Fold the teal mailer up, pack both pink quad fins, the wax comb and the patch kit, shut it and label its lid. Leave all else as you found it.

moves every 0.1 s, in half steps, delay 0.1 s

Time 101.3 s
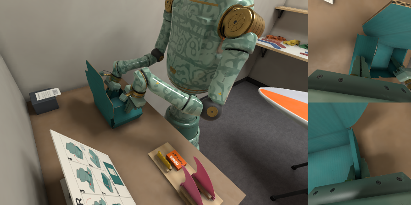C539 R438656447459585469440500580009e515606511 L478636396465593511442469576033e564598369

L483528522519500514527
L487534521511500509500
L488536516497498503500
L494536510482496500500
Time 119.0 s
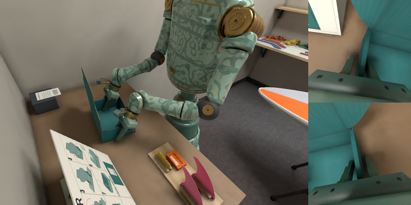C539 R440656427456586474450500587034e515603492 L469657373455585474450500587034e561596366

R509492505 L510496506
R515476507503500497500 L516478509501500498500
R519460511504500495500 L525458511502500494500
R522452514503500497500e515504507 L529448512502500494500
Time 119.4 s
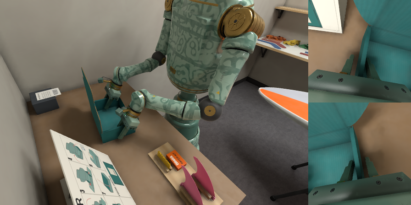C539 R442654428457586475450500587034e517604492 L472654375455585474450500587034e563597366

R524454515501502496500e508506515 L531444513502498494500
R522456514502502494500e510504506 L528444514502498494500
R521458513504500495500e514502496 L528446508504502493500e509496489
R513458509504498495500e501498496 L536450483499516486500e510484467
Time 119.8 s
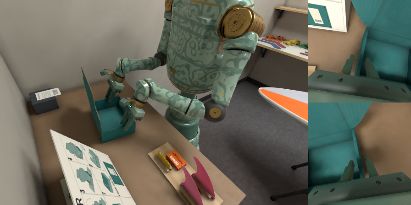C539 R448642432460588477450500587034e521605494 L479641378459588476450500587034e568597364

R505456507504496495500e484496497 L545450454493532478500
R496456505507490495500e478494489 L552454434491548474500
R490456505511482496500e476490479 L557458422489558470500
R488454505514474496500e471488478 L559466432489560472500
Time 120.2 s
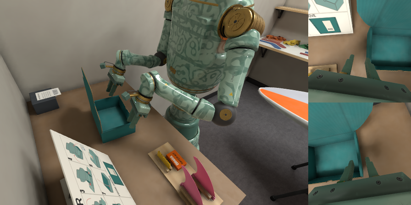C539 R448634433463590478447499585034e519604493 L487631370467592481472509595034e571591354

R485454508515468495500 L556470448491560474500
R482454508517462496500 L555474458493562475500
R478454507518456497500 L555476463493564478500
R478454507518452497500 L560480467494562479500
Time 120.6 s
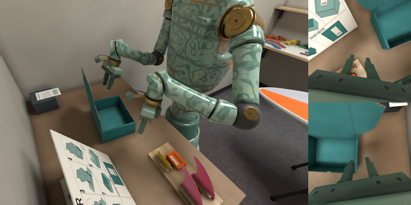C539 R445624435470593481428491569034e512601488 L500624358479597488520517597034e579578340

R475454507517448496500 L562482469496560480500
R475458505517446496500 L566486467499550483500
R475462502517446496500 L570492465502540486500e557452480
R473464501515446495500 L574498461502528489500
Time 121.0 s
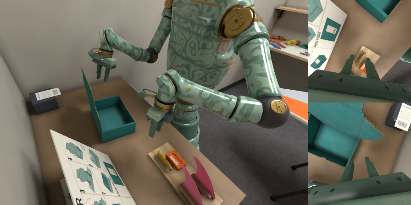C539 R439614436480596483407486534034e502595482 L514620351488599493562513578034e589567332

R474464499512448495500 L578500456502518491500
R476470495512452495500 L582502454502514491500
R474474491512454495500 L588506450504512493500
R468478485511456494500 L592508445504510493500
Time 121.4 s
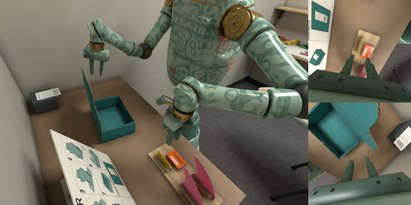C539 R434607435489599488401488493034e492586477 L531620342494600496575507566034e603551329

R462482480508458494500 L594508446502508494500
R456484478507462492500 L593512448504506495500
R455488479507466492500 L584512448503502497500
R469492487504478495500 L557506465e503452508
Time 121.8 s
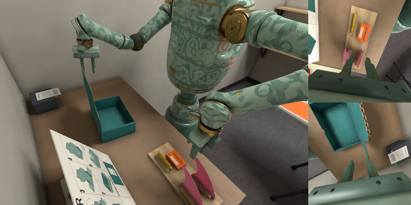C539 R425603430498600493408496460034e480573475 L552622330498600499579502561034e608521327

R487494494500492500500 L527502484
R496498499
L502500501
hold
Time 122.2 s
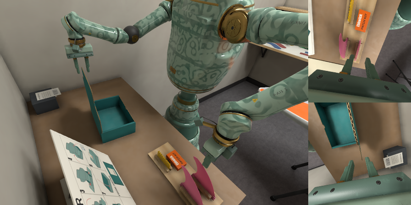C539 R421602428501600495413498450034e475566475 L560623325499600499579502561034e608514329

R500500500500500500500
hold
hold
hold
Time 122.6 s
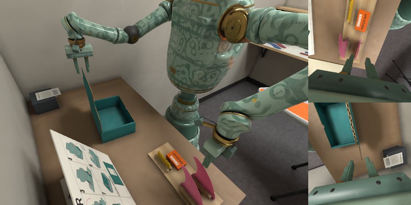C539 R421602428501600495413498450034e475566475 L560623325499600499579501561034e608515328

hold
R503498500
hold
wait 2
L493498496
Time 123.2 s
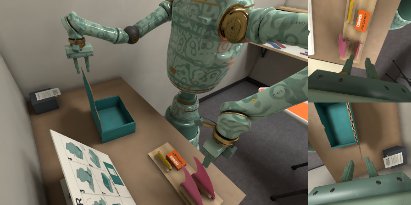C539 R421602428501600495413498450034e475566475 L560623325499600499579501561034e608515328

L485498493
L490498494
hold
hold
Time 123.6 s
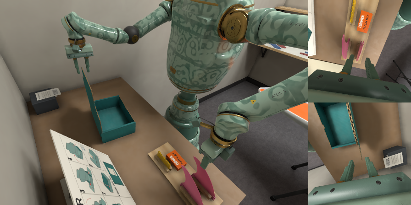C539 R421602428501600495413498450034e475566475 L558623324499600499579501561034e608516328

L498530499
L495560496
L495564496
L498552499
